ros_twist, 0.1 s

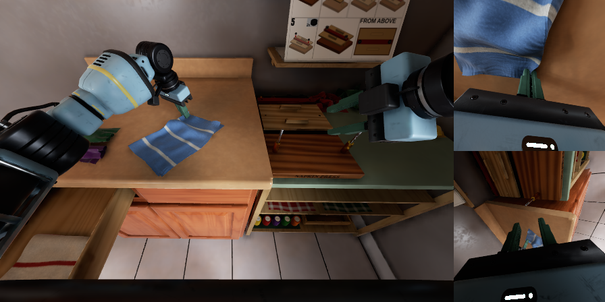R 461 -222 1068, 60 20 -77, -79 1 -61, 37. L 698 160 916, 15 -16 -98, 58 81 -4, 2. Base. Head 0 49. Camera 209 0 1258, 66 0 -75, 0 -100 0

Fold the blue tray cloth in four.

right_twist: {linear: {x: 0.000, y: 0.000, z: 0.000}, angular: {x: 0.00, y: 0.00, z: 0.00}}
right_gripper: {position: 0.037}
left_twist: {linear: {x: -0.008, y: 0.032, z: -0.002}, angular: {x: 0.01, y: -0.01, z: 0.12}}
left_gripper: {position: 0.001}
cmd_vel: {linear: {x: 0.000, y: 0.000}, angular: {z: 0.00}}
head: {pan: 0.00, tilt: 0.00}
